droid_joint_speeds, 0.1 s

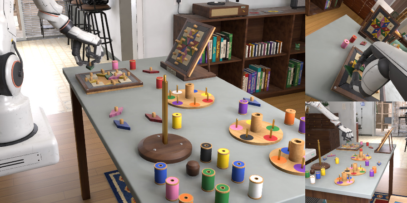R joints -64 21 106 -67 56 87, 437 478 817, 5 1 -100, 100 -6 5, 0, tips 25 51 154, 26 79 157, 9 62 91, -14 58 81, -31 58 74. Torso joints 382. Base. Camera 75 -1003 1246, 38 85 -37, 91 -41 -1

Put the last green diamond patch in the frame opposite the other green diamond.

[0.27, -0.26, 0.37, -0.05, 0.06, 0.23, 1.00, 0.000, 0.000, 0.000, 0.000, 0.000, 0.000, 0.000, 0.000, 0.000, 0.000, 0.000, 0.000, 0.000, 0.000, 0.000, 0.000, 0.000, 0.000, 0.00]
